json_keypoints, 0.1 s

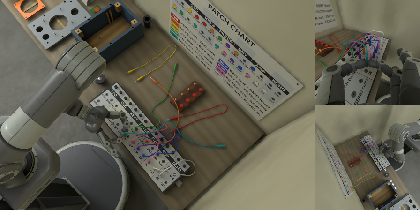R 387 -156 105, 27 -89 -36, -96 -28 -1, 3, tips 0 -15 159, 30 91 178, 0 11 161, -30 91 178. Base. Camera 311 -425 1184, 23 22 -95, 66 -75 -2
{"arm": {"points": [354.4, -48.8, 147.5, 397.8, -152.9, 105.0, 375.9, -159.4, 104.7], "thumb": [0.0, -15.4, 158.6], "index": [30.3, 90.6, 177.8], "middle": [0.0, 10.8, 161.2], "ring": [-30.3, 91.2, 177.9]}, "base": [0.0, 0.0, 0.000]}

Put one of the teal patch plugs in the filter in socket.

{"arm": {"points": [354.9, -48.7, 145.7, 397.2, -153.0, 103.0, 377.5, -158.9, 102.7], "thumb": [0.0, -6.3, 152.6], "index": [30.3, 93.3, 176.9], "middle": [0.0, -4.2, 151.1], "ring": [-30.3, 92.5, 177.1]}}
